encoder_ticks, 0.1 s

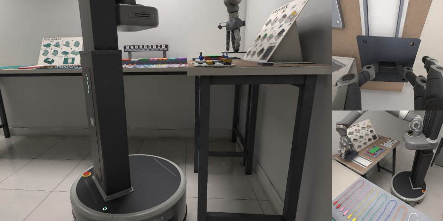R joints 12 57 26 70 -50 62 -51, 774 11 926, 11 -7 -99, 57 82 0, 41, tips 0 -34 176, 30 99 175, 0 30 178, -30 99 174. Torso joints 816. Base. Camera -380 -998 909, 51 82 -26, 85 -53 -2
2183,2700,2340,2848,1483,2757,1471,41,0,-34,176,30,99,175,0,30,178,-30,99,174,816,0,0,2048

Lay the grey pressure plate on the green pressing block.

2193,2635,2345,2965,1497,2709,1532,27,0,-12,169,30,95,176,0,-2,166,-30,95,176,816,0,0,2048
